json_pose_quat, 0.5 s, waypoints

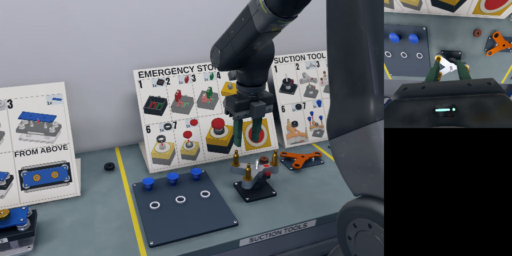R 464 -189 137, 0 0 -100, -27 -96 0, 43. Base. Camera 8 401 548, 67 -59 -46, -67 -75 -1
{"arm": {"position": [0.464, -0.189, 0.137], "rotation": [0.001, -0.991, 0.136, -0.002], "gripper": 0.043}, "base": [0.000, 0.000, 0.000]}

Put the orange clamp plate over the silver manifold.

{"arm": {"position": [0.449, -0.334, 0.090], "rotation": [-0.001, -0.987, -0.160, -0.002]}}
